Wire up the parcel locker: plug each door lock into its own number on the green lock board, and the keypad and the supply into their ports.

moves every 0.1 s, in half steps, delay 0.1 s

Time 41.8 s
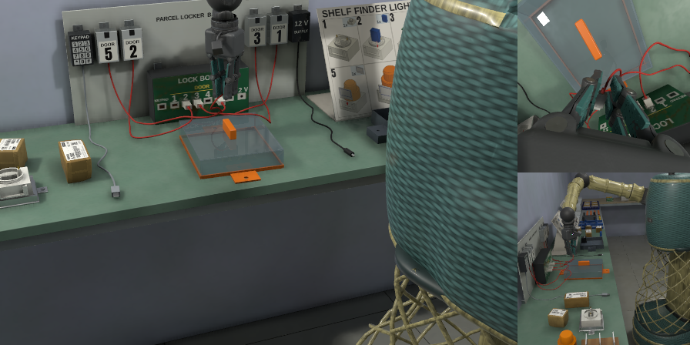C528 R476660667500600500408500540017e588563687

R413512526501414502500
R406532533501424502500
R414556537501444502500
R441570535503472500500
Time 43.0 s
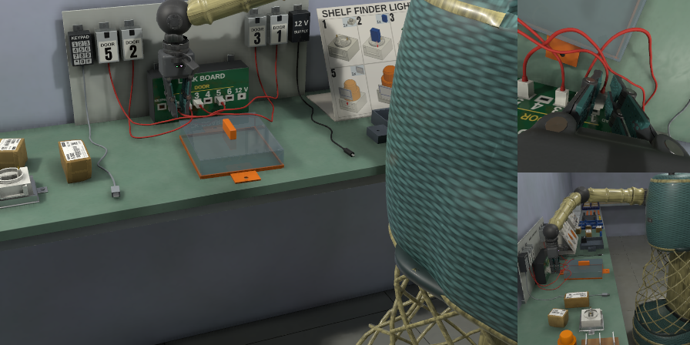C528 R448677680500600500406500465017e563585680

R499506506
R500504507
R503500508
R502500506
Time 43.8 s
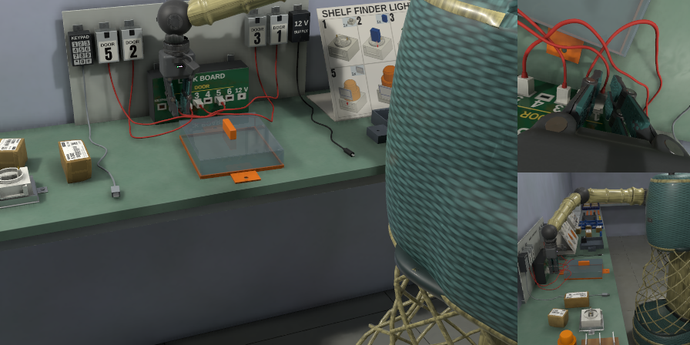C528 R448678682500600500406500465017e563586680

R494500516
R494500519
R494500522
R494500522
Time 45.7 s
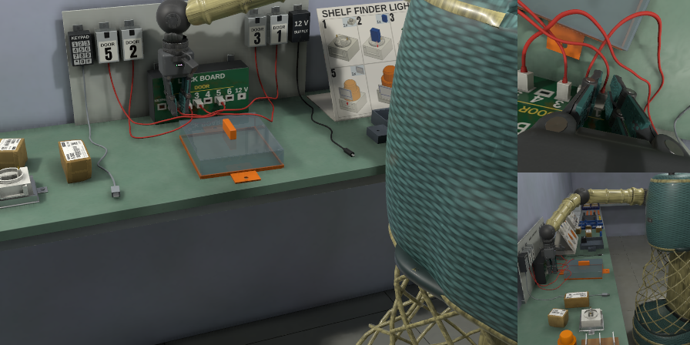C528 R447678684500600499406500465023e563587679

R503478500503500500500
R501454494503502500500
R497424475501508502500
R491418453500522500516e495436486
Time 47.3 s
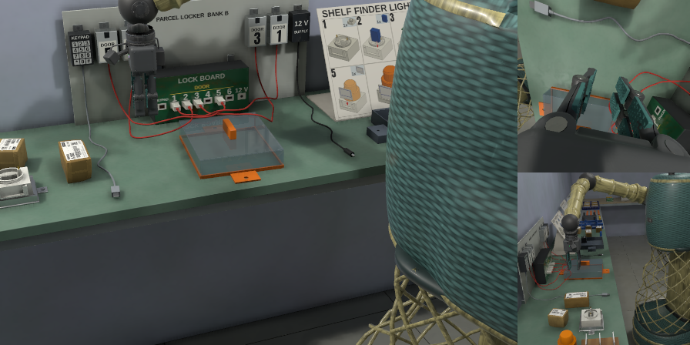C528 R432660638500600500493500600036e541558655

R476500429498596501500e462472444
R475502427500596500500e460474438
R474502425500598500500e459474433
R473512421500598500500e456480425
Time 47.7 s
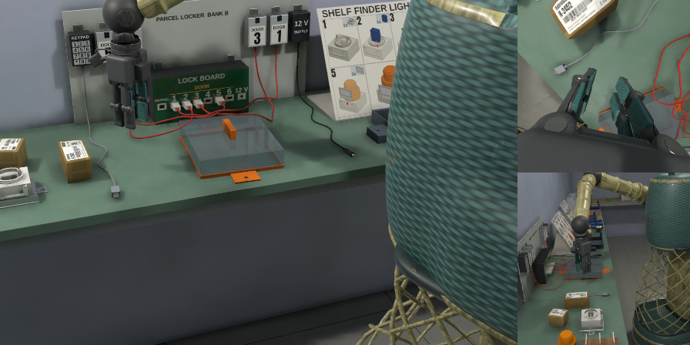C528 R427660624500600500554500584036e535554645

R471524418500596500500
R475542427500570500500e459522450
R479552444500536500500e472550485
R488548467498514501500e482554506
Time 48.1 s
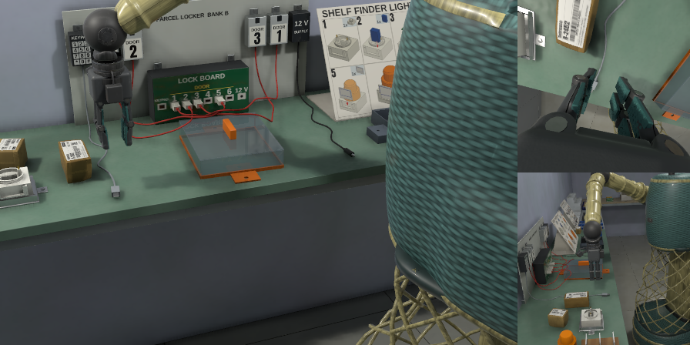C528 R420665607500600501594499533036e525553630

R494532482e493538510
R497514492e497520507
Re500508503
hold
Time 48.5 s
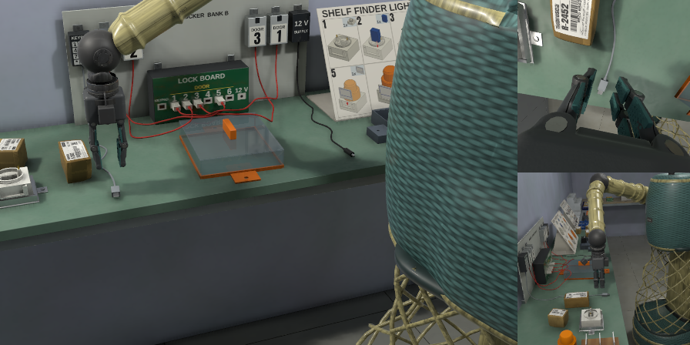C528 R419673601500600500596500527036e522562631

R501498502
hold
hold
R503514500500502500489
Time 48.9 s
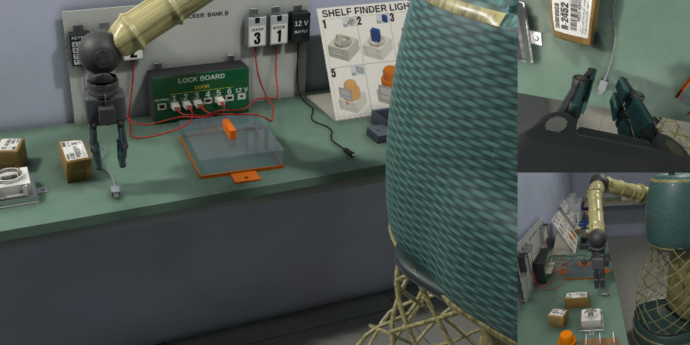C528 R419673601500600500596500527036e522562631

R504530499
R507546500500504500500
R506556501500506500500
R503552500e494542509
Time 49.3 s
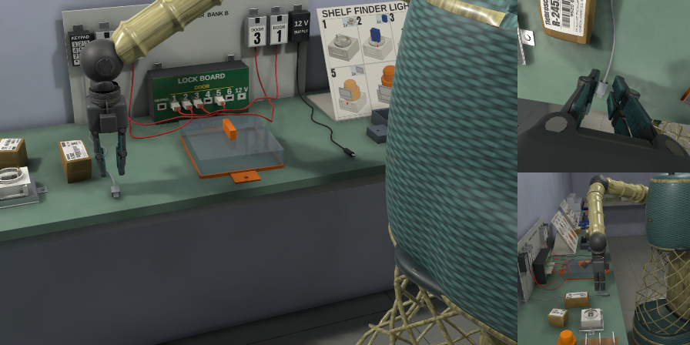C528 R419679601500600500597500525025e522565632

R500538500e499542516
R500526500e499532513
R500514500e498516504
R502506499e497506500
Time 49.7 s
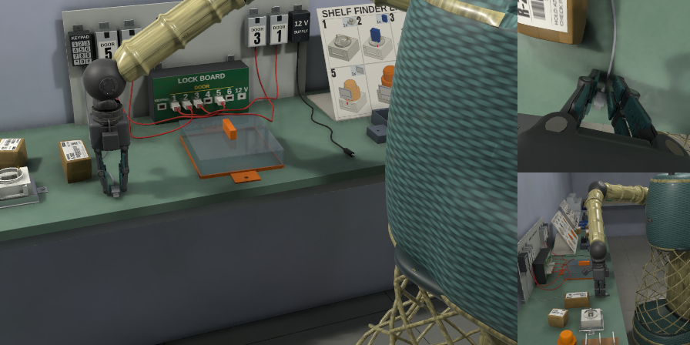C528 R420688602500600500597500524025e521573634

hold
hold
hold
R502502499500500500475
hold
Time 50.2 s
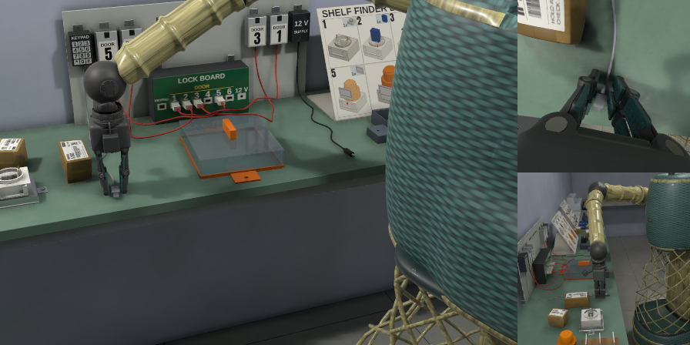C528 R420689601500600500597500524025e521574634

hold
hold
hold
hold
R500494500
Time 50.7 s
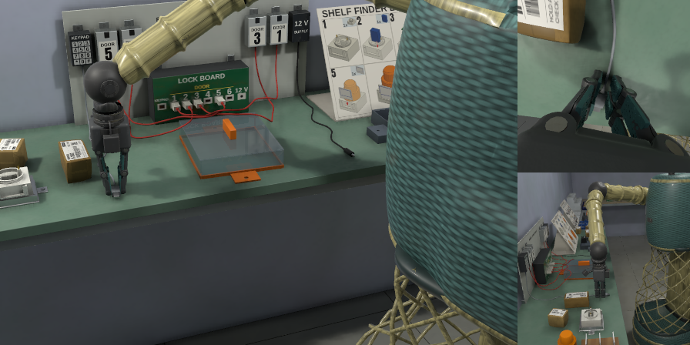C528 R420689601500600500597500524017e521573634

R500480503
R500450507500498500500
R504420512500496500500
R508406521500478500500
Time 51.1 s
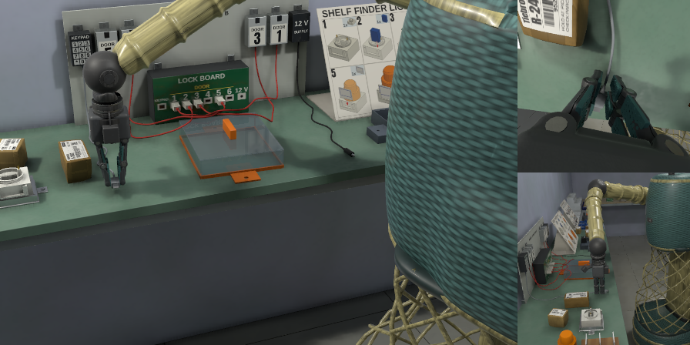C528 R420679603500600500597500525017e523567635

R514410537500446500500
R517428547500420500500
R518450556499408498500
R520468559499406498500
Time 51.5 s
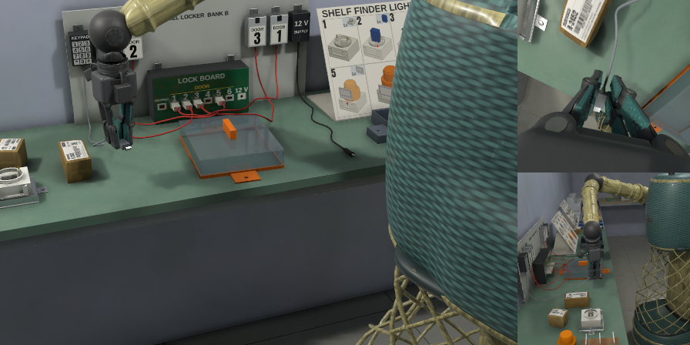C528 R423664611499600500576500565017e530562643

R521480564500406500500
R522490565501404502500
R523496567502404499500
R522500565502406499500e534516540
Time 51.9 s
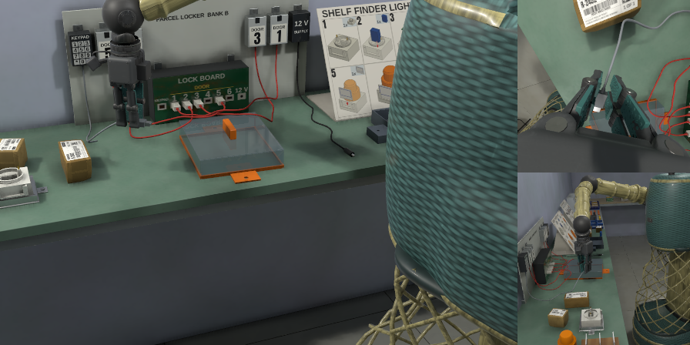C528 R428660625499600500514500599017e538565654

R519500565500406500500e536526543
R521500564500408500500e538538546
R522500565500410500500
R522500565502410499500
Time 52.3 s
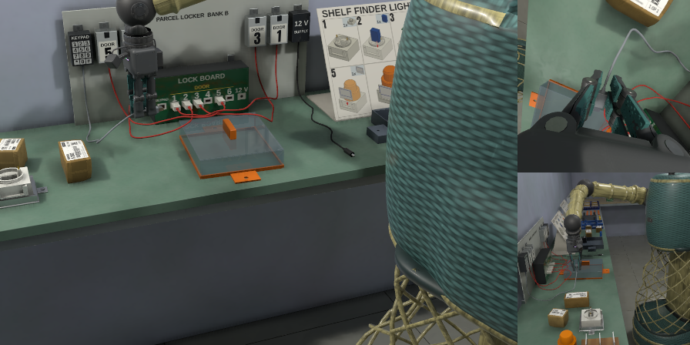C528 R433660640500600500447500585017e546572664

R523500562503408500500
R522498561501408502500
R521500564500408500500
R521506566502408499500
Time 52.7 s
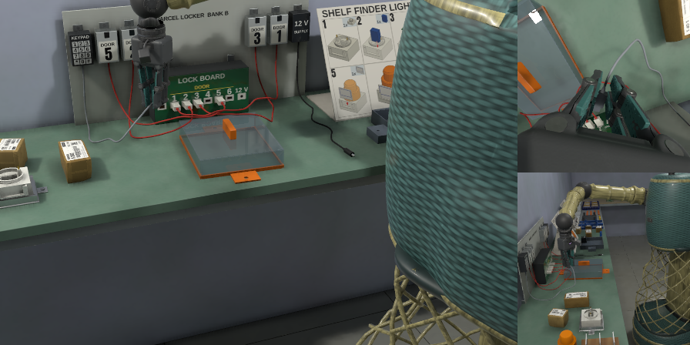C528 R438660654500600500405500531017e554576672

R519516568502414499500
R516538574500426500500
R510556572500448500500
R501566553501474502500
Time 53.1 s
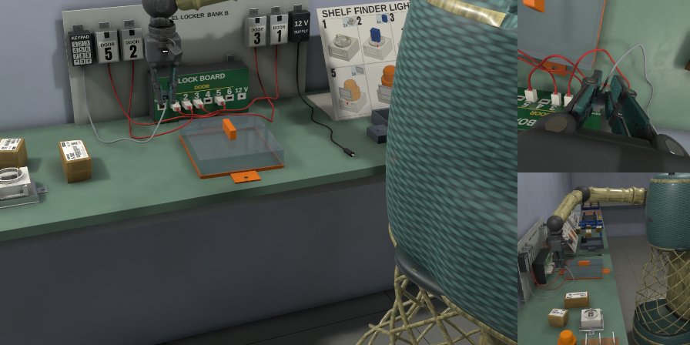C528 R442668671500600499405500468017e560585677

R495558531
R496538515
R497520507
hold
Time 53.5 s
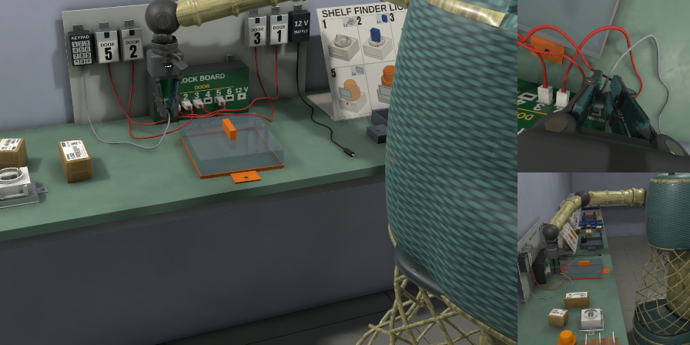C528 R442677676500600500406500465017e559590677

R499502498
hold
hold
hold
R500504503
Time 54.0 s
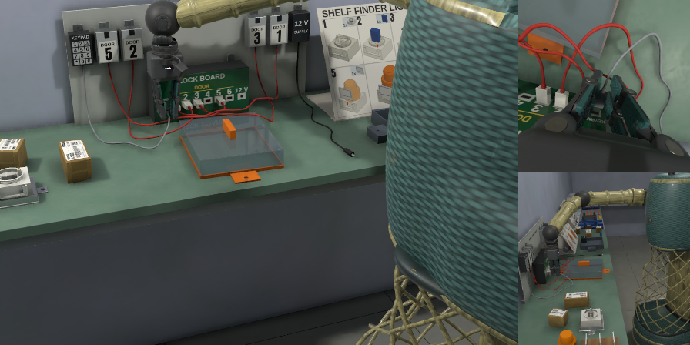C528 R441677676500600500406500465017e559591677

R497506507
R495504511
R495502513
R494500516
